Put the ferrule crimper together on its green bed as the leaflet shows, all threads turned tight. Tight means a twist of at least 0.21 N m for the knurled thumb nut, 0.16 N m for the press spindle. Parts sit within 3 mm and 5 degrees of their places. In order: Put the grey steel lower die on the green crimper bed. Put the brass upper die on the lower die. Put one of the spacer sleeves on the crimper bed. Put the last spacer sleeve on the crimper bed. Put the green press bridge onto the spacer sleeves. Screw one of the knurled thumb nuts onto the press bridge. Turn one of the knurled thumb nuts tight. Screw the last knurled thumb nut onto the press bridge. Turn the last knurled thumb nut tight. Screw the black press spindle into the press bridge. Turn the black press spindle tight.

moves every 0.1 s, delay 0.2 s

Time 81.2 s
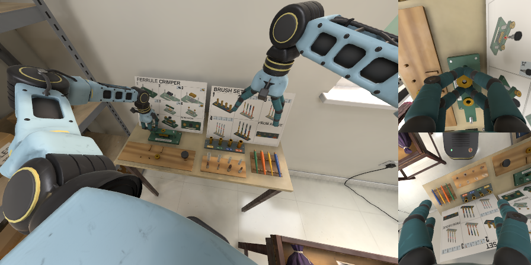C552 R546573331500600500414500551112t519434631i519566631m481566631r481434631e582529264 L433645375500600500529500596000t519504630i519492631m481495630r481507631e407546317

L501498498500437500500t500513500i500484501m500483501r500513501
L501499499500428501500t500505500i500493500m500493500e508492505
L501498500500423501500i500498500r500503500
L501497502500421501500i500501500
L501496503500421500500t500499500m500501500
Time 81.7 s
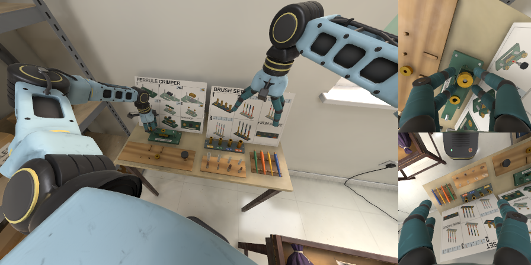C552 R546573331500600500414500551112t519434631i519566631m481566631r481434631e582529264 L433645375500600500469500595031t519523631i519476631m481477631r481522631e408545317

L500496504500421500500i500501500
L498496504500421500500e511493507
L495496504500420500500e510493506
L493495503500420500500e510490505
L491495501500421500500
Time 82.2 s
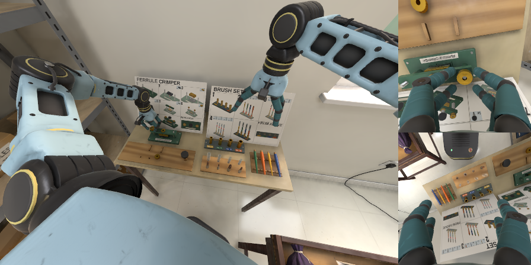C552 R546573331500600500414500551112t519434631i519566631m481566631r481434631e582529264 L433645376500600500402500522030t519523631i519477631m481477631r481523631e411542319

L490496498500421500500
L490496495500421501500
L491497492500421501500e506488501
L494497489500421500500e508486502
L497498487500421500500e511484503
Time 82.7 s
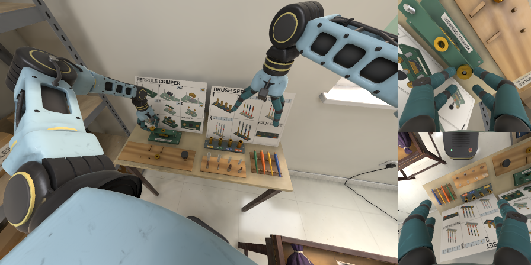C552 R546573331500600500414500551112t519434631i519566631m481566631r481434631e582529264 L429643377500600500433500426029t519523631i519477631m481477631r481523631e413539320

L500498486500420500500e514483504
L502498486500420501500e518482505
L505498488500420501500e516486505
L506499489500421501500e514489504
L509499490500421500500e509493503
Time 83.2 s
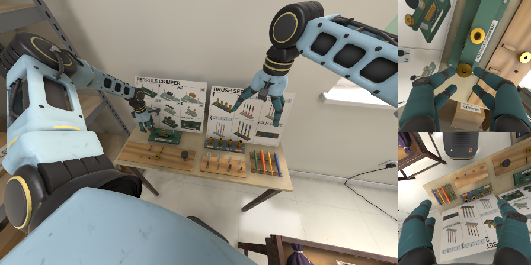C552 R546573331500600500414500551112t519434631i519566631m481566631r481434631e582529264 L428643373500600500530500405029t519523631i519477631m481477631r481523631e417532321

L510499492500421500500e509495503
L512499494500421500500e508497503
L513499497500422500500e507499503
L512499499500427500500e505501503
L511499500500435500500e508501504
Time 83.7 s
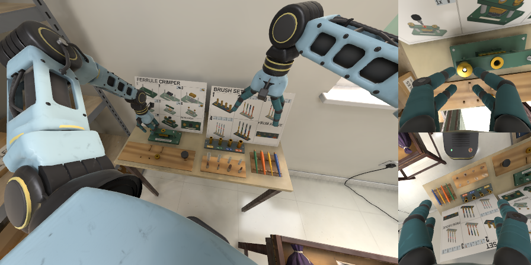C552 R546573331500600500414500551112t519434631i519566631m481566631r481434631e582529264 L431643370500600500598500479029t519523631i519477631m481477631r481523631e421529322

L508499501500447500500
L506498501500459500500
L504498501500474500500
hold
hold
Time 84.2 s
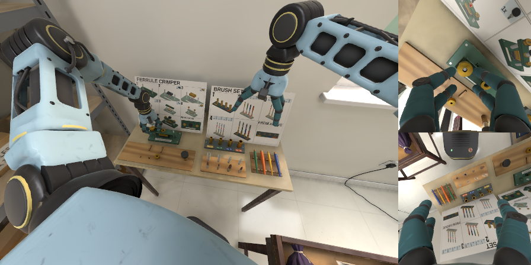C552 R546573331500600500414500551112t519434631i519566631m481566631r481434631e582529264 L435643371500600500582500557029t519523631i519477631m481477631r481523631e424528324

hold
hold
hold
Lt500496500i500505500m500505500r500496500
hold
Lt500496500r500496500
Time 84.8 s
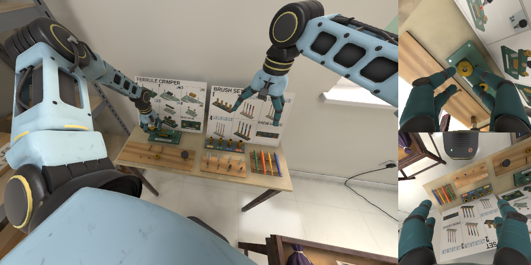C552 R546573331500600500414500550112t519434631i519566631m481566631r481434631e582529264 L435643371500600500574500567029t519523631i519477631m481477631r481523631e425528324

Lt500501500i500505500m500505500r500496500
Lt500501500i500499500m500505500r500496500
Lr500496500
Li500499500m500505500r500496500
Lm500505500r500496500
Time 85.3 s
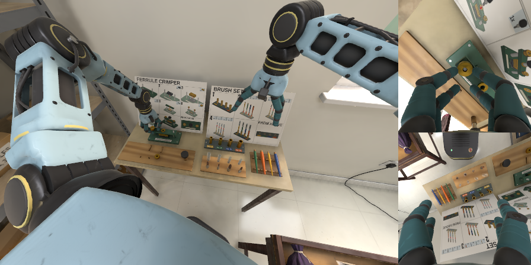C552 R546573331500600500414500551112t519434631i519566631m481566631r481434631e582529264 L435643371500600500574500567024t519521631i519481631m481485631r481517631e425528324

Lr500496500
Lm500505500r500496500
Lm500505500r500496500
Lr500496500
Li500502500m500501500r500499500
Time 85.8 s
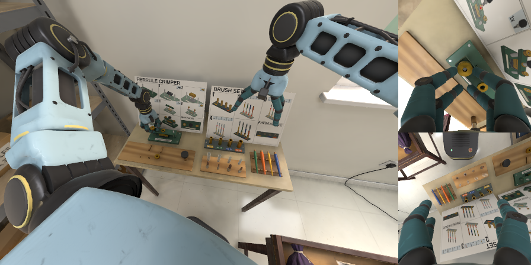C552 R546573331500600500414500551112t519434631i519566631m481566631r481434631e582529264 L435643371500600500574500567025t519521631i519480631m481491631r481512631e425528324

Lt500489496i500518493m500514492r500485493
Lt500480491i500530485m500526483r500474484
Lt500485495i500523490m500519489r500481490
Lt500492497i500515493m500516491r500484491
Lt500491497i500516493m500517490r500483491
L500501499t500490496i500518492m500518489r500482490
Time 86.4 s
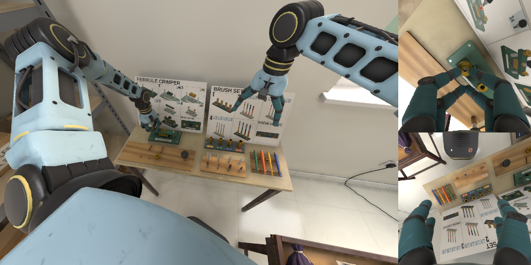C552 R546573331500600500414500551112t519434631i519566631m481566631r481434631e582529264 L435643371500600500574500567011t519514629i519487629m481496629r481507629e425527324

L500503499500502500500t500489496i500519491m500520488r500481489
L500506499500505500500i500520491m500521488r500479489
L499509498500510500500t500488495i500521490m500522487r500478487
L498511498500519500500t500487495i500522489m500523486
L496511497500530500500t500486494i500523488m500524485r500476485
L494510497499542499500i500524487m500524484r500475484
L491510497498553499500t500485494i500526487m500525483e479514494
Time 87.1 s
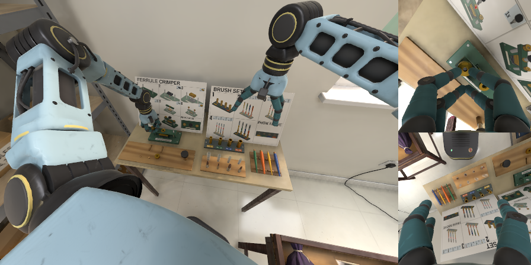C551 R545573332500600500414500550112t519434631i519566631m481566631r481434631e581529266 L435643372499600501582500558011t519514629i519487629m481496629r481507630e425528326

L490510498498561499500i500527486m500526482r500473483
L489510499498566499500t500484493i500528485m500527481r500472482
L489510501498567500500t500483493i500529484m500528480r500471481
L489510503498568500500t500483492i500530483m500529479r500471480e479521493
L490510505498568500500t500482492i500531482m500530478r500470479e483522495
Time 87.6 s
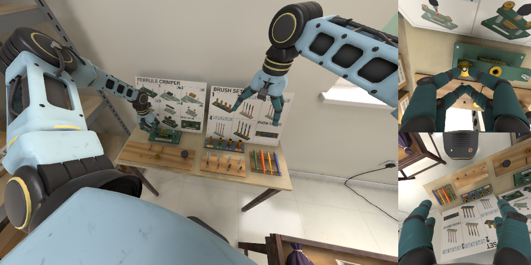C551 R546573332500600500414500551112t519434631i519566631m481566631r481434631e581529266 L432643372499600502600501490011t519513628i519486629m481496629r481506629e417531323

L491510506498568500500t500481491i500532481m500531477r500469478e487520496
L493510508498568501500i500533480m500531475r500468476
L495510509498568501500t500480490i500534479m500532474r500467475
L497510509498568501500
L499510510499568501500
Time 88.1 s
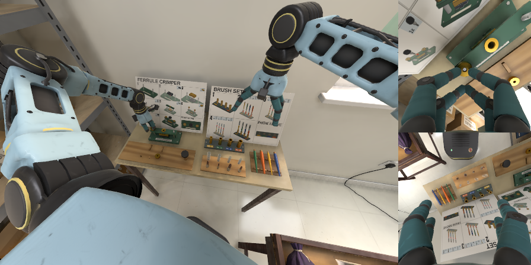C551 R546573332500600500414500551112t519434631i519566631m481566631r481434631e582529266 L428643374501600502555501417011t518513628i519486629m481497629r481506629e410537320

L501509510499568501500
L503509509499568502500
L505509509500568502500
L506509508500568502500e512504510
L508509506500568501500e514501511
